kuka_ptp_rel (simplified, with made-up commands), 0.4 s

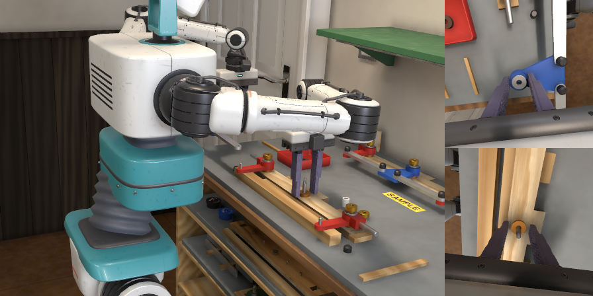R joints 85 21 -91 96 85 -87 -15, 440 -48 51, 0 0 -100, 100 1 0, 44. L joints 120 64 -122 105 101 -83 -53, 437 352 124, 0 0 -100, -100 -1 0, 39. Torso joints 375. Base. Camera -373 -1205 623, 42 85 -32, 90 -43 3

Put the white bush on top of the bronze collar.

R: PTP_REL {A1 1.72, A2 0.14, A3 1.56, A4 0.32, A5 1.83, A6 -1.98, A7 0.03}
L: GRIP(28.6)
